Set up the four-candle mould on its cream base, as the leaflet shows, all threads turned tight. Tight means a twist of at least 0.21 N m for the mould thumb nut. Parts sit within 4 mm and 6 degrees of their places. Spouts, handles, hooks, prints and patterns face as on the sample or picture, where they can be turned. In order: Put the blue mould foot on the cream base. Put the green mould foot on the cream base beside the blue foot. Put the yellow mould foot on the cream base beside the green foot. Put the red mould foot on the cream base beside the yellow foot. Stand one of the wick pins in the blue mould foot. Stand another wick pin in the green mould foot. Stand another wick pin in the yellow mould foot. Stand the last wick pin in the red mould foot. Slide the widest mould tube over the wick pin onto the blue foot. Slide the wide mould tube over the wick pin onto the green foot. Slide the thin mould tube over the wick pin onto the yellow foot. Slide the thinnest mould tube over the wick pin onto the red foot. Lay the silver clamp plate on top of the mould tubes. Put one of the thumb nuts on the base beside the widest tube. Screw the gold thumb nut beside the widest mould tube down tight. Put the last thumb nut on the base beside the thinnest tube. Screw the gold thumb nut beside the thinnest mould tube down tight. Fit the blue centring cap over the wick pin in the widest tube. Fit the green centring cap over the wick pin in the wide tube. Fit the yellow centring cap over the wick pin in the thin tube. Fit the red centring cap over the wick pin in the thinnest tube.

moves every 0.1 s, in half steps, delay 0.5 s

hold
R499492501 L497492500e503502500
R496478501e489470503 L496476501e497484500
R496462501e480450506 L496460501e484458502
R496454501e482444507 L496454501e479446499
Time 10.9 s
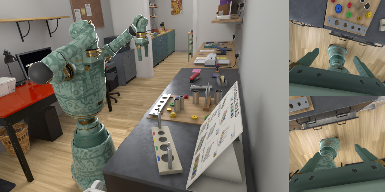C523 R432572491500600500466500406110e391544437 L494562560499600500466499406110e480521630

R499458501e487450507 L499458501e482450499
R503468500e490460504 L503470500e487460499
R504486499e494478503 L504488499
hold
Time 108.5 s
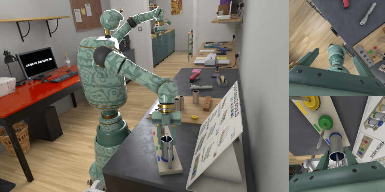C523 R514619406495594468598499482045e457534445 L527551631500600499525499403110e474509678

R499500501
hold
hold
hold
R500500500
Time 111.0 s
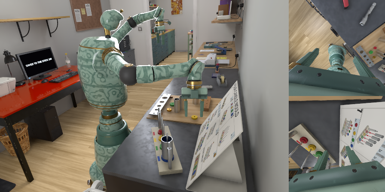C523 R551609445495596474598501482056e480556449 L527551631500600499525499403110e474509678

R538498601504500499500
R531498603
R522498603504500499500
R514498606
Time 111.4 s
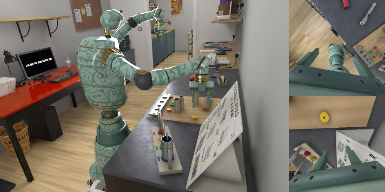C523 R563609465495597476598501482056e495566458 L527551631500600499525499403110e474509678

R507498605504500499500
R503498606
R503498606504500499500
R504498607
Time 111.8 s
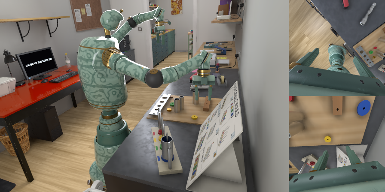C523 R572608490496598479598500482056e509569472 L527551631500600499525499403110e474509678

R503500603503500500500
R502508592504500499500
R501518574504500499500
R499522541
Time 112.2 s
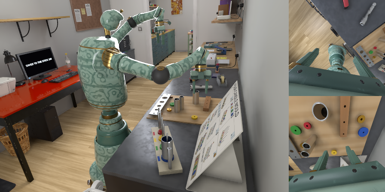C523 R573608510496598480598500482056e515568479 L527551631500600499525499403110e474509678

R500520514
R499510501
hold
hold
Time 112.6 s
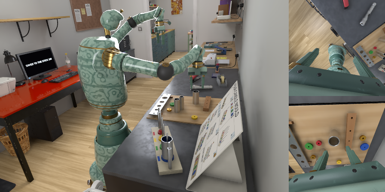C523 R574609532497598483598500482056e522568492 L527551631500600499525499403110e474509678

hold
hold
R497514497
R496526496
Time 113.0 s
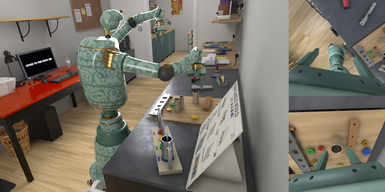C523 R574613535497599483598500482056e523570496 L527551631500600499525499403110e474509678

R497530497
R499528499
R500526500
R499522499
R499512499
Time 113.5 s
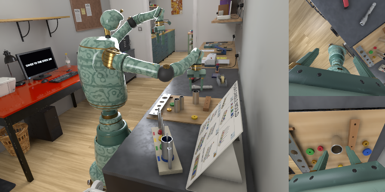C523 R574616535497599483598500482056e522572495 L527551631500600499525499403110e474509678

R499504499
hold
R499498501500500500460
R500498500500500500460
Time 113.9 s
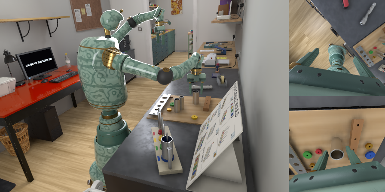C523 R574621535497599483598500482056e521575496 L527551631500600499525499403110e474509678

R500498500500500500460
R499500499500500500490
R497498500500500500490
R497498500500500500490
R500498500
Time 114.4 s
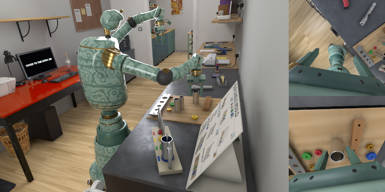C523 R573622535497599483598500482056e521576496 L527551631500600499525499403110e474509678

hold
hold
R500480500
R497462497
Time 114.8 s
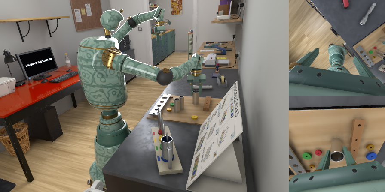C523 R573622535497599483598500482039e521576496 L527551631500600499525499403110e474509678

R488452480
R477452461
R465460435
R455470417
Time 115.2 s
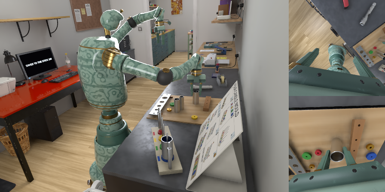C523 R574622535497599483598500482039e521576496 L527551631500600499525499403110e474509678

R451474410
R450474409
R450476409
R448476407
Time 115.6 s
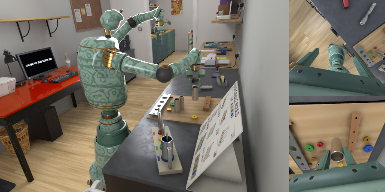C523 R569611526497599483598500482039e519569486 L527551631500600499525499403110e474509678

R450474409
R450474409
R448474407499500501500
R450474409
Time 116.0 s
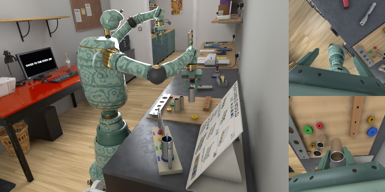C523 R560607509498599483598499482039e510565472 L527551631500600499525499403110e474509678

R450474409
R450474409
R450474411
R450474411499500501500
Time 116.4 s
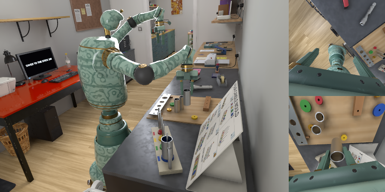C523 R548601487497599483598500482039e491558454 L527551631500600499525499403110e474509678

R451474410
R451474410
R451474410
R451474410
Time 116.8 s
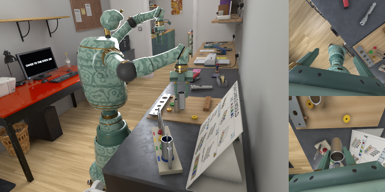C523 R537596467497599483598500482039e473549446 L527551631500600499525499403110e474509678

R450476411
R451476413
R457486421
R464500437
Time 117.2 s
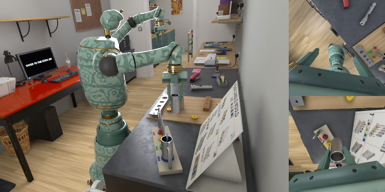C523 R527590447497598483598500482039e457542444 L527551631500600499525499403110e474509678

R478510462
R493514487
R499510499
hold
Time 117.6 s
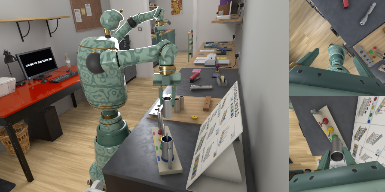C523 R517586430497598483598500482039e448539444 L527551631500600499525499403110e474509678

hold
R499498501
hold
hold
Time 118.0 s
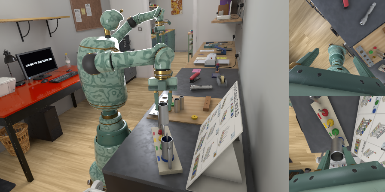C523 R514589423497598482598500482039e444540444 L527551631500600499525499403110e474509678

hold
R499508501e499510499
R496522501
R496540501501500501500
R496556501
R499566501
R499566501
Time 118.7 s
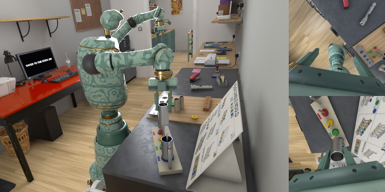C523 R514590424497598482598500482039e444541444 L527551631500600499525499403110e474509678

R499564501e499518499
R497560500
R500544500
R500526500
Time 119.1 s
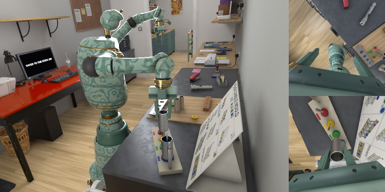C523 R513601424496598483598501482039e444543444 L527551631500600499525499403110e474509678

R497516500
R497512500
R500512500
R499514499
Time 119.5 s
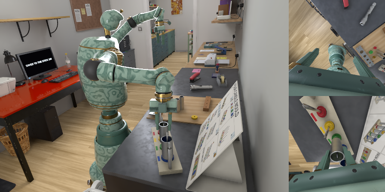C523 R513613424496598483598501482039e444546444 L527551631500600499525499403110e474509678

R499516499500500500500
R497520497
R497522497
R497524497
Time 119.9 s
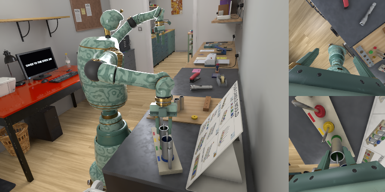C523 R513617424497598483598500482039e445546444 L527551631500600499525499403110e474509678

hold
hold
hold
hold
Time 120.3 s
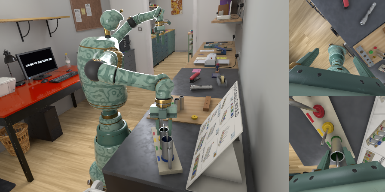C523 R513619424498598483598499482039e445546444 L527551631500600499525499403110e474509678

R499512499
R499504499503500503511
R500502500
R499502501
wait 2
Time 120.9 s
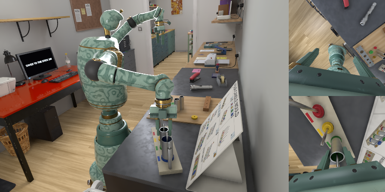C523 R513619424498598482598499482039e445546444 L527551632500600499525499403110e474509678

hold
hold
R500472500e494502500
R500444503e487494502
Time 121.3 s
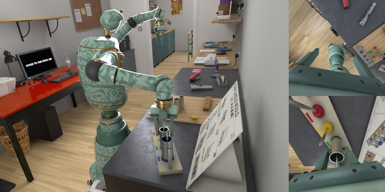C523 R513620424497599483598500482050e446546444 L527551631500600499525499403110e474509678

R503424517e490488502
R509418534
R519438561504500499500
R528466583506500500500
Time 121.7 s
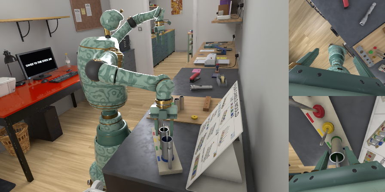C523 R514617424497599483598500482050e445546444 L527551631500600499525499403110e474509678

R531490597506500500500
R532506601507500499500e538506498
R531512600507500499500e541514498
R531514600507500499500
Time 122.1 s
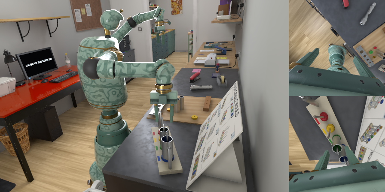C523 R515603429497599483598500482050e444544444 L527551631500600499525499403110e474509678

R531514600507500499500
R531512600507500499500
R529512602507500499500
R528512600507500499500
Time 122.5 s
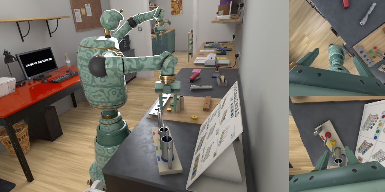C523 R522601453498599488598500482050e452544444 L527551631500600499525499403110e474509678

R529512599507500499500
R531512600507500499500
R531512600507500499500
R529512596506498500500
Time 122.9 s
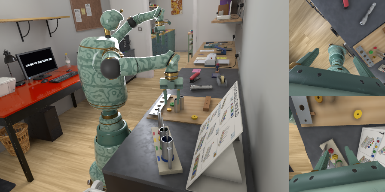C523 R529604475499600493598500482050e466547445 L527551631500600499525499403110e474509678

R525520583506498500500
R519528566504500499500e548516528
R509526537e524510515
R503518511501500499500
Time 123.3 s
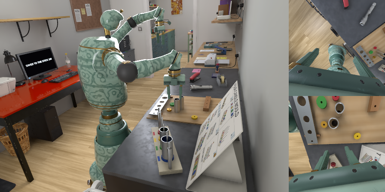C523 R536607497499600497598500482050e482554450 L527551631500600499525499403110e474509678

hold
R499504499
hold
hold
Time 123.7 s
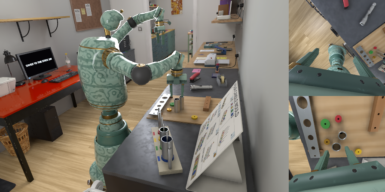C523 R540612511499600500598500482050e492559455 L527551631500600499525499403110e474509678

hold
R497512497
R497526497
R497528497
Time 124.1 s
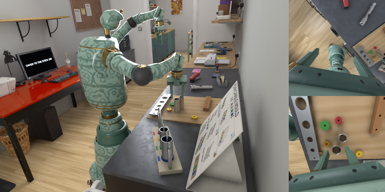C523 R540614511500600500598500482050e493560456 L527551631500600499525499403110e474509678

R497526500
R497526500
R499522499
R500512500
